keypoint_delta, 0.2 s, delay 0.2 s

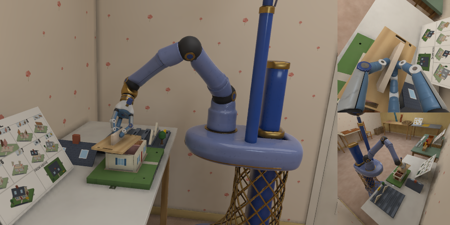R -196 362 1070, -15 73 -67, -98 -1 21, 5, tips 0 -17 146, 4 5 145, -7 5 144. Base. Camera 522, 1 24 97, 100 -5 0

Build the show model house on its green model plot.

R518504574520501501505502499t500521488i479485481m521487483 B500500500
